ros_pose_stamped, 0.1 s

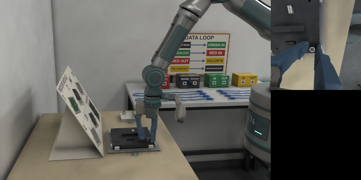R 598 -8 38, 0 0 -100, -94 35 0, 24. Base. Camera 822 932 498, -16 -95 -27, -99 16 2
pose: {position: {x: 0.5982, y: -0.0080, z: 0.0381}, orientation: {x: -0.569, y: 0.822, z: -0.001, w: 0.002}}
gripper: {position: 0.0236}
base: {forward: 0.0000, left: 0.0000, turn_left: 0.000}

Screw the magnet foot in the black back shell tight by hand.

pose: {position: {x: 0.5971, y: -0.0141, z: 0.0378}, orientation: {x: -0.763, y: 0.647, z: 0.000, w: 0.002}}
base: {forward: 0.0002, left: -0.0002, turn_left: 0.000}
